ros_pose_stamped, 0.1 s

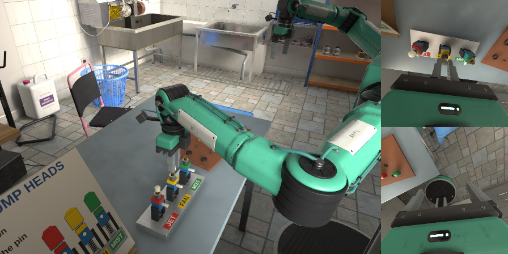R 549 -171 317, 0 0 -100, 0 -100 0, 110. L 470 598 149, 0 0 -100, 28 -96 0, 15. Camera 30 1045 642, 56 -66 -50, -75 -66 3
right_pose: {position: {x: 0.5487, y: -0.1707, z: 0.3173}, orientation: {x: 1.000, y: 0.000, z: -0.001, w: 0.001}}
right_gripper: {position: 0.1100}
left_pose: {position: {x: 0.4704, y: 0.5984, z: 0.1488}, orientation: {x: 0.990, y: 0.141, z: 0.001, w: 0.002}}
left_gripper: {position: 0.0151}

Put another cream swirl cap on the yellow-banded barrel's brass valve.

right_pose: {position: {x: 0.5487, y: -0.1706, z: 0.3173}, orientation: {x: 1.000, y: 0.000, z: -0.001, w: 0.000}}
left_pose: {position: {x: 0.4728, y: 0.5990, z: 0.1433}, orientation: {x: 0.990, y: 0.141, z: 0.001, w: 0.002}}
left_gripper: {position: 0.0122}
